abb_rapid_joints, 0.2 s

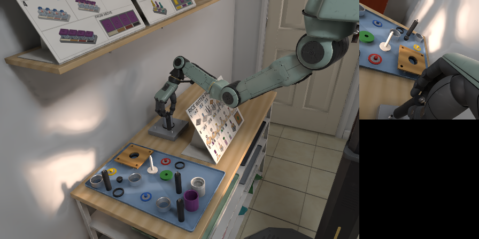R joints 12 44 61 37 -99 -77, 733 -11 154, 0 0 -100, 29 96 0, 17, tips 20 36 149, 31 71 150, 8 73 149, -13 51 68. Torso joints 680. Base. Camera -70 902 877, 53 -66 -53, -80 -59 -6
MoveAbsJ [11.9,44.2,61.1,37.3,-99.2,-76.8], vmax, fine, tool0;
g_MoveTo 16.7;
Set_thumb [19.6,36.0,148.5];
Set_index [30.6,70.6,149.7];
Set_middle [7.9,72.9,149.4];
Set_ring [-13.5,51.2,67.6];
Set_torso [679.8];
Set_base [0.0,0.0,0.0];

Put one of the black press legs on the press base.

MoveAbsJ [12.3,43.0,63.1,38.0,-99.6,-76.8], vmax, fine, tool0;
g_MoveTo 1.6;
Set_thumb [20.5,42.2,147.4];
Set_index [29.8,67.3,148.6];
Set_middle [8.3,68.3,147.8];
Set_ring [-13.4,50.4,68.3];
